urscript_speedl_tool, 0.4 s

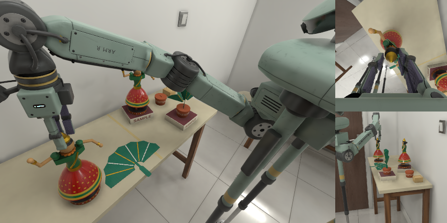R -228 312 277, -1 100 0, -32 0 95, 38. Base. Camera 1377, 6 60 80, 99 -11 0

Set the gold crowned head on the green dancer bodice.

speedl(in_tool([-0.032, -0.001, -0.088, 0.00, 0.00, 0.00]), a=5)
rq_move(106)
set_base([0.000, 0.000, 0.000])
